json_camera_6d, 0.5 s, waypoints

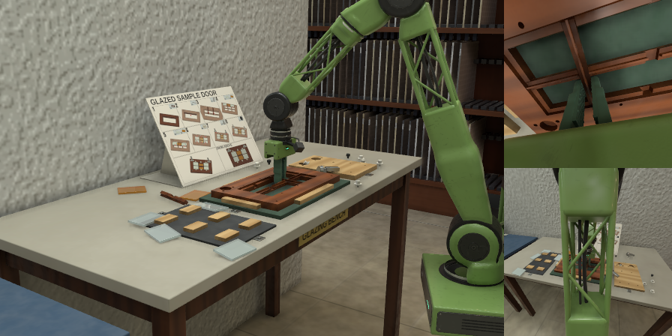R 86 47 1806, 0 97 25, -57 20 -80, 13. Base. Camera 497, 0 -97 -25
{"arm": {"position": [0.086, 0.047, 1.806], "rotation": [0.822, 0.142, -0.552, -0.570, 0.201, -0.797], "gripper": 0.013}, "base": [0.000, 0.000, 0.000]}

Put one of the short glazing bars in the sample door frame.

{"arm": {"position": [0.086, 0.049, 1.806], "rotation": [0.822, 0.144, -0.551, -0.570, 0.201, -0.797], "gripper": 0.028}, "base": [0.000, 0.000, 0.000]}
